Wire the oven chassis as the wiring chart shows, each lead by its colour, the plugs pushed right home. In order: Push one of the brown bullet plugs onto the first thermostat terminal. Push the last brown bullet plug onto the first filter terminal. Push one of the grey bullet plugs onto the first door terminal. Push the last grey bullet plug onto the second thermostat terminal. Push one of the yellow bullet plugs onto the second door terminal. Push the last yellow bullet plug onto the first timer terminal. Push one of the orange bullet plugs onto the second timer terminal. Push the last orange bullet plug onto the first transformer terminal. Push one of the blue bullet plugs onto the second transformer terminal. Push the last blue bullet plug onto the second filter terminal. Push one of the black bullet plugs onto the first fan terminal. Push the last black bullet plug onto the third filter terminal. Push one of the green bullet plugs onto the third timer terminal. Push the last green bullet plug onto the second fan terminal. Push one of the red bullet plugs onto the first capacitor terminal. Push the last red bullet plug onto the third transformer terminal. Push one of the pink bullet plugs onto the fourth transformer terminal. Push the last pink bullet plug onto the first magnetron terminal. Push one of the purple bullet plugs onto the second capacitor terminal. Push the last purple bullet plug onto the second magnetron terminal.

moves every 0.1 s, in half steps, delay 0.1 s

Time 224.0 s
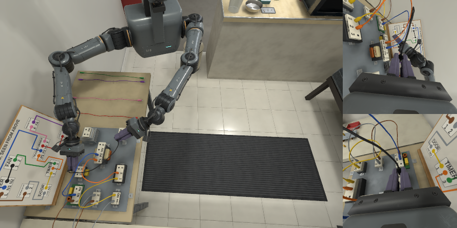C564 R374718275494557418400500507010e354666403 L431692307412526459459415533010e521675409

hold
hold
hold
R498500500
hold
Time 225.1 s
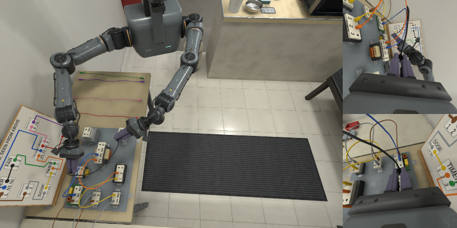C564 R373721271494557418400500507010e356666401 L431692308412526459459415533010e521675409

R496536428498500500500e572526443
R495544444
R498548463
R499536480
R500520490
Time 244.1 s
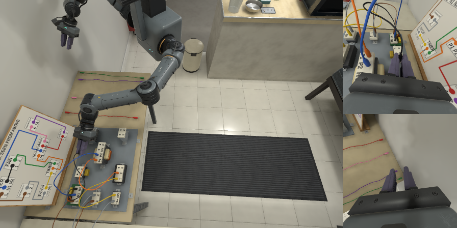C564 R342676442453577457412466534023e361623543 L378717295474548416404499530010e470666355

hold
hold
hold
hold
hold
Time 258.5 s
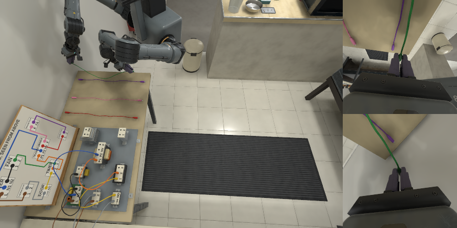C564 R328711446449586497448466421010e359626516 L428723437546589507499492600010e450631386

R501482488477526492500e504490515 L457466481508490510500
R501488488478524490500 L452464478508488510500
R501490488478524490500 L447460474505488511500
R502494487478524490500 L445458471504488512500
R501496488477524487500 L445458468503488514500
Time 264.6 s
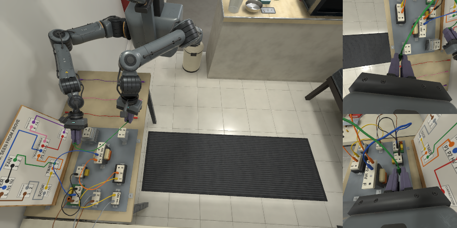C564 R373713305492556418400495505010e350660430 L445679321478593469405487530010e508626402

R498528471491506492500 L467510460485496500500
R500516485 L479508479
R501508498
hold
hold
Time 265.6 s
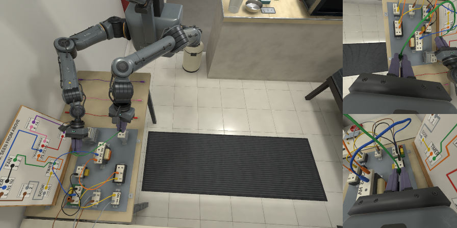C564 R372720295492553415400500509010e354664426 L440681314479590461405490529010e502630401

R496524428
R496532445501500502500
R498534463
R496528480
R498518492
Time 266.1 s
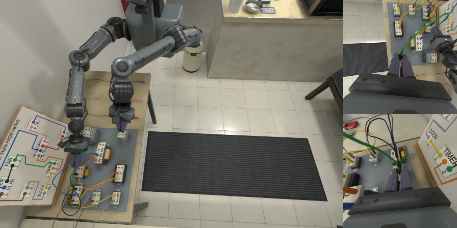C564 R371728280492553416400500509010e371674413 L440680314479590461405490529010e501631402

R499512496
R499512498
R501518502
R500528506
R500526506 L500500500
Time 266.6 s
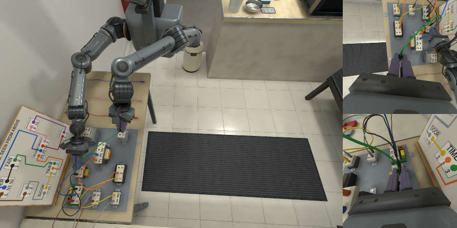C564 R371731279492552415400500509010e372677412 L440680314479590461405490529010e502631402

hold
R500522506
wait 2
R500530508
R501538512
R501538512
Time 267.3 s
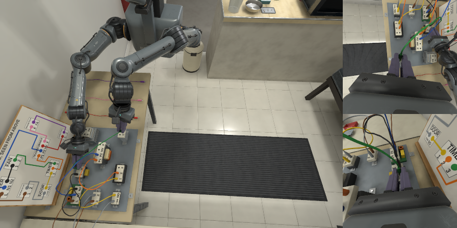C564 R371732279492551414400500509010e371679413 L440680314479590461405490529010e501631402

R501536512
hold
hold
R500524508
R499510502
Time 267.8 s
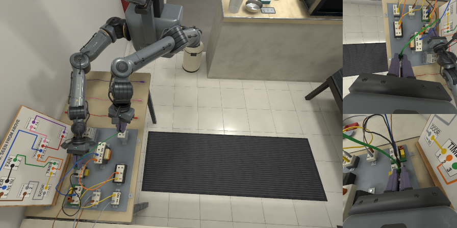C564 R371732279492550414400500509010e370679413 L440680313478590461405490529010e501631402

R500504500
R499498498
hold
hold
hold
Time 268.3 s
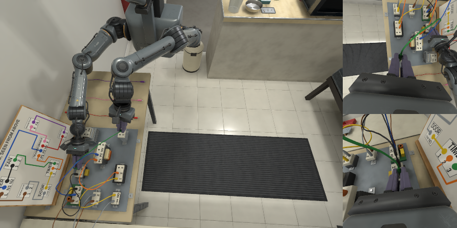C564 R371732279492553416400500509010e373679412 L440680314479590461405490529010e501631402

hold
R500500500
R500502500500500500513
hold
hold
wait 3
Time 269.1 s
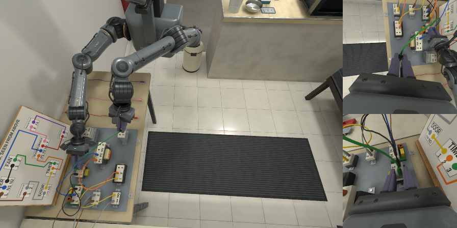C564 R371732279492553416400500509023e373679412 L440680314479590461405490529010e501631402

hold
R500490508
R501480518
R501466531
R498456544
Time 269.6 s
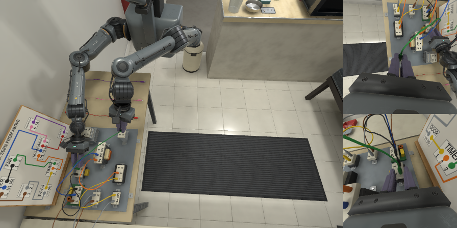C564 R371729282492553416400500509023e370676413 L440680314479590461405490529010e501631402

R478450559
R454448572e423450564
R441446578
R445446576
R467448572506502500500 L502500499498500501500
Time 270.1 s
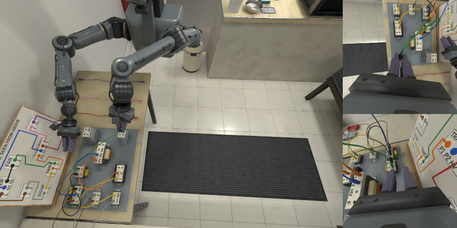C564 R362715300492553416400500509023e351664429 L440680314478590461405489529010e501631402

R490454565511504501500 L503502497494500502500
R498486549516508506500 L504506491487502504500
R493520531522510512500 L500512487481504506500
R494524514518508513500 L497524482474506505500
R495514504512506513500 L493536477470506505500
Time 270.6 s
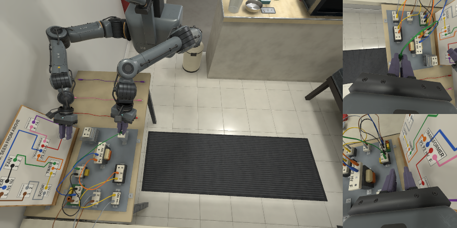C564 R358711314483563425402491515023e346656437 L440683311474582449406491532010e512630399

R496504501510506512500 L488548474468506505500
R498498501507504508500 L484558473468506505500
R500496500504502507500 L484570475470506505500
R498496501504502507500 L484578475473504506500e517552466
R498494501502502506500 L486586475476502505500e508560464
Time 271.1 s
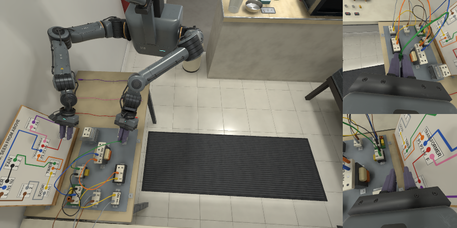C564 R358711314475566429403482517023e350654434 L436698305469565431408497539010e518635394

R500494500501502504500 L486584475480502502500
L488566479488502501500
R500498500501500502500 L491548482494502502500
L497522488e497524490
Le503512495
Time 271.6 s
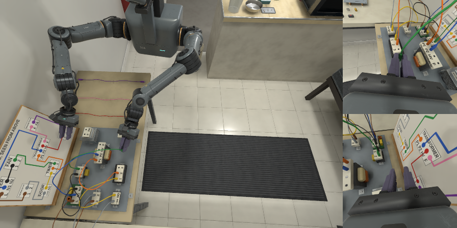C564 R357710314473566430404479518023e351652432 L433716299466555424409500540010e517650387

L502500499
hold
hold
hold
L488512474498500501500
L476522447496500501500e464550490
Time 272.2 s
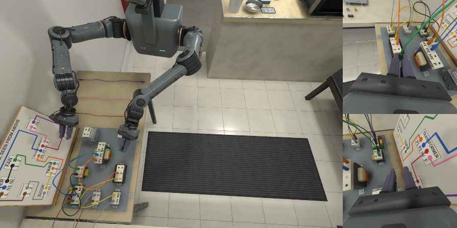C564 R358710314473566430404479518023e351653432 L433716298466555424409500540010e516652386

L471526436494500502500e457568488
L474526439494500502500
L480534452
L486534467
L492528479e479544500
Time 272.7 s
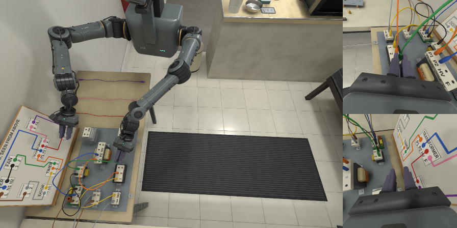C564 R357710314473566430404479518023e351652432 L427724284466553422409500541010e506666385

L497518490
L501512496
L500510500
L499520504
L500526506
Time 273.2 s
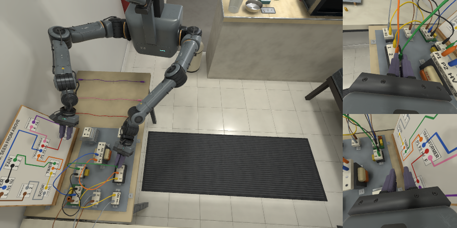C564 R358710314473566430404479518023e351653432 L426729281466552422409500540010e503672385

L500524506
L500522506502500499500
hold
hold
L500528508
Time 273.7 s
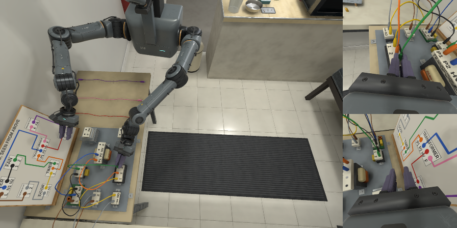C564 R358710314473566430404479518023e351653432 L426730281466550421408500540010e504673385

L501536512
L501536512
L502536514
hold
L502534514
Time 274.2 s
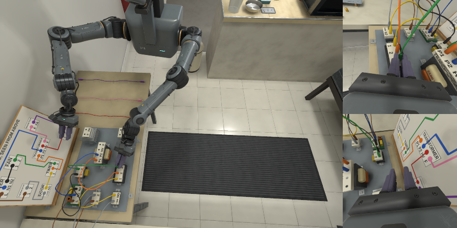C564 R357709314473566430404479518023e351653432 L426731281465548420408500540010e505674384

L500522508
L499510504
L498504501
L498498501
hold
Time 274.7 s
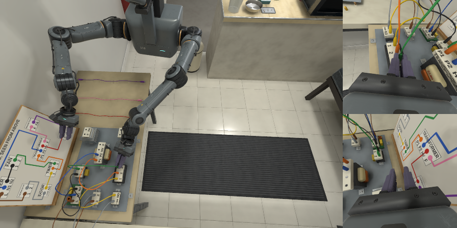C564 R358710314473566430404479518023e351653432 L426731281466551421408500540010e503674385

hold
L500498500
hold
hold
L498500501
L498502501500500500513
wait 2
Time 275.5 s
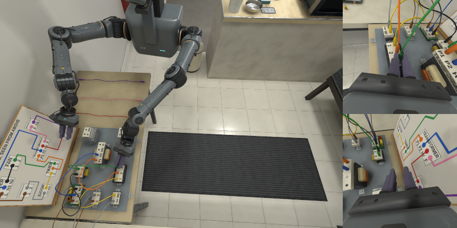C564 R358710314473566430404479518023e351653432 L426731281466552422408500540010e502674385

hold
L502502499
L502502499
L502500501
L502490508
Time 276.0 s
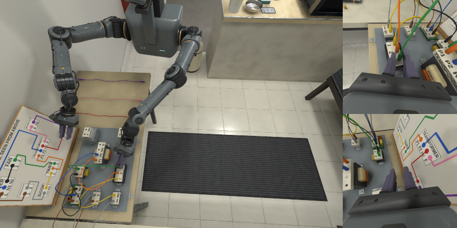C564 R358710314473566430404479518023e351653432 L426731281466552422408500540023e502674385

L506480515
L514468527
L518458541
L524450553
L527450563
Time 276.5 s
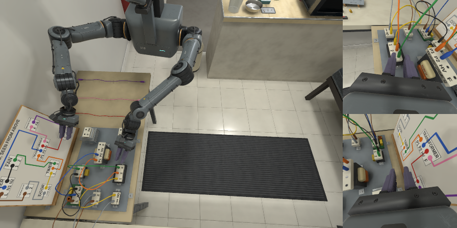C564 R358710314473566430404479518023e351653432 L429723288466552422408500540023e511666384

L528448567
R499500504502500501500 L527448565
R502500520507494510500 L522454554503502497500e539452513
R502502537514486521500 L517466543507502494500e520460513
R500502544517482524500 L513486538511504488500e507470510
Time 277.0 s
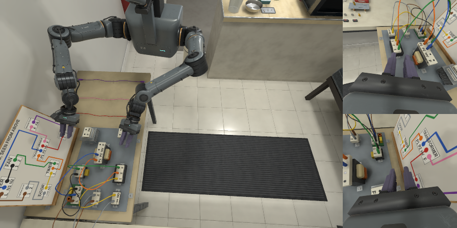C564 R358710319471568432405471511023e351651434 L436709306466554423409502541023e527649386

R501502546517482524500 L511502536514506483500
R503504545517482524500 L513516536515506481500
R502506543519482524500 L515524535515508479500
R499504540519482524500e503478512 L514530533517510478500
R499504540517482522500e505478509 L513532532519510478500
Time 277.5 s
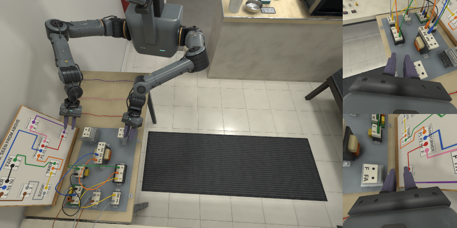C564 R358711330467571438413452491023e349647438 L440712315471568432413511547023e527645388

R499504538517484522500e503484510 L513532532519510478500
R498504536519484524500e499494504 L516532533519510480500
R499504534519482524500e497502503 L515532531519512480500
R501504533519482522500e499498502 L515528531520512482500
R499504532519482522500 L513526532520512482500
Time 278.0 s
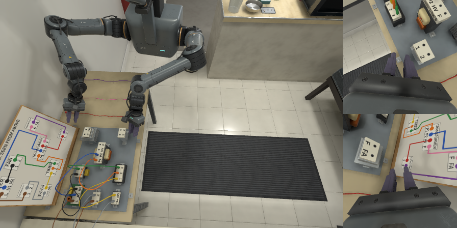C564 R358712340461574445429438467023e349643440 L444721324480583448421518559023e524644389

R500504527519482522500 L513524530518514484500
R499506525521482521500 L513524530519514486500
R501504525521482521500 L511520530519514488500
R500502521521482521500 L508516529519516488500
R499504519521480521500e520478496 L508514527518516491500
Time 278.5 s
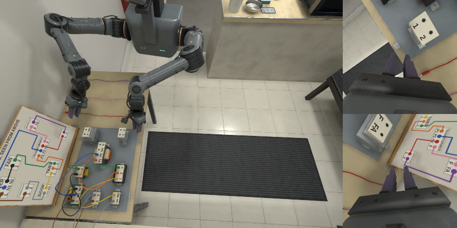C564 R358713347455575451450434444023e351641440 L447727332487593467432516572023e521644389

R500504515520480519500 L508512527517516493500
R503504512520482519500 L508510527517516493500
R505504509520482519500 L505506526517516493500
R504504505520482519500 L503504524515516496500
R507504502520480519500 L503504524516518497500
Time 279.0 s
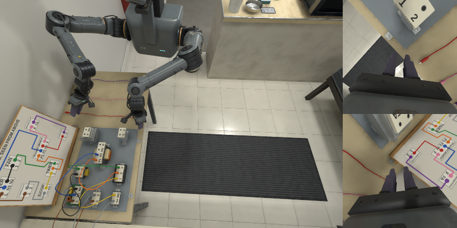C564 R359714351450575457475440424023e356637438 L449730340489598484446508584023e519645389

R508506500520480519500 L502504522515516500500
R508504498517484514500 L501502518513512500500
R507502496513490509500 L501500512508510500500
R503502497508494506500
hold
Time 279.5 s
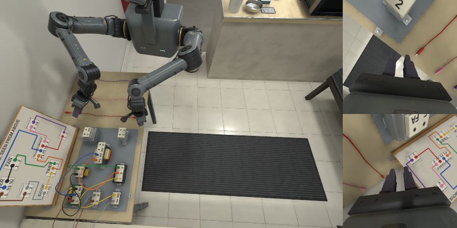C564 R360715350446574461494450413023e362635434 L450731345489599496457499590023e518645389

hold
hold
B500500495
R502498499 B500500482
B500500464
B500500450
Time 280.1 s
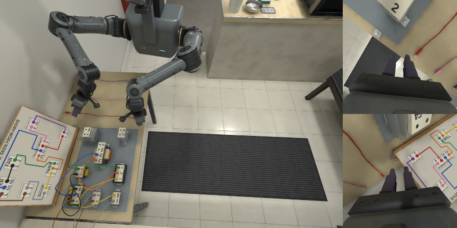C564 R356715354444574463492451413023e360635439 L445730345489599496460499592023e513645386

L497500503 B500500442
B500500442
B500500450
B500500464
B500500482
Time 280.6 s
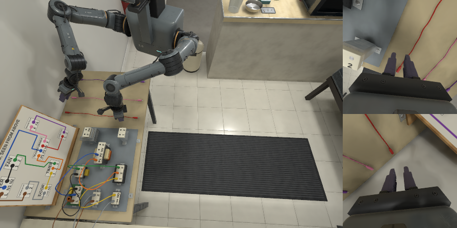C564 R333715379438574474476451416023e353635459 L418731353488599499478499598023e495645381

hold
hold
hold
hold
R496514486505496501500 L498500501506506499500
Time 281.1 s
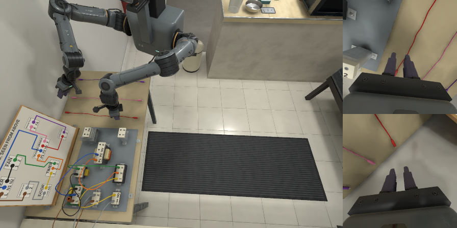C564 R330715383437574476473451417023e352635463 L414730355488599499481499598023e492645380

R495528468511490503500 L499500503511512498500
R492538460517488501500 L508502505512516493500
R488540461523488503500 L518504510511520487500
R485536467524488502500 L524504513506520480500
R487528475525488499500 L532504514502518476500
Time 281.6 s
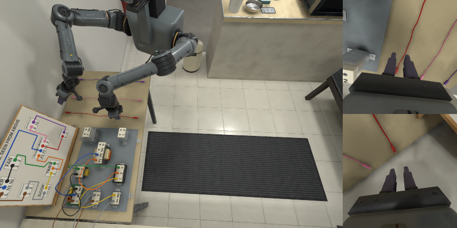C564 R327724374438576482482464409023e358642451 L417731356496600509494491599023e485645383

R490520480526490496500 L536504513498518473500
R493516485523492495500 L541502510495514473500
R497512490522494494500 L542500507492512472500
R500512493521494492500 L544502506492510472500
R504512495520496490500 L545502505490508471500
